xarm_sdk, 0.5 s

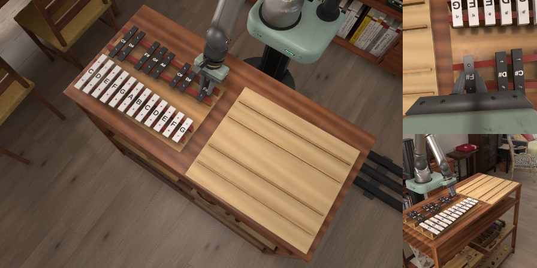R 478 -42 918, 34 1 -94, 3 -100 0, 22. Base. Camera 904 278 1942, -26 -21 -94, -59 81 -2
arm.set_servo_cartesian([477.9, -41.8, 917.6, -179.7, -20.0, 1.7])
arm.set_gripper_position(169)
base.move(0.0, 0.0, 0.0)

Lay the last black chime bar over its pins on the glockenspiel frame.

arm.set_servo_cartesian([477.9, -41.8, 912.7, -179.8, -20.1, 1.7])
arm.set_gripper_position(99)
base.move(0.0, -0.1, 0.0)
